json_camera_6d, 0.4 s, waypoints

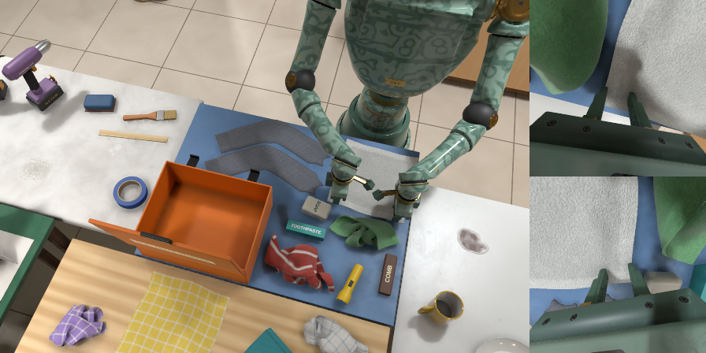R 233 59 1501, 2 47 88, -18 87 -46, 36. L 414 113 1468, 2 48 88, 19 -86 47, 36. Base. Camera 1368, -2 -48 -88
{"right": {"position": [0.233, 0.059, 1.501], "rotation": [0.983, 0.154, -0.102, -0.184, 0.867, -0.464], "gripper": 0.036}, "left": {"position": [0.414, 0.113, 1.468], "rotation": [-0.982, -0.157, 0.103, 0.187, -0.864, 0.467], "gripper": 0.036}, "base": [0.000, 0.000, 0.000]}

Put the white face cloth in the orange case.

{"right": {"position": [0.233, 0.062, 1.507], "rotation": [0.983, 0.154, -0.104, -0.185, 0.867, -0.463], "gripper": 0.030}, "left": {"position": [0.414, 0.116, 1.471], "rotation": [-0.983, -0.156, 0.102, 0.186, -0.866, 0.465], "gripper": 0.027}, "base": [0.001, 0.000, 0.000]}
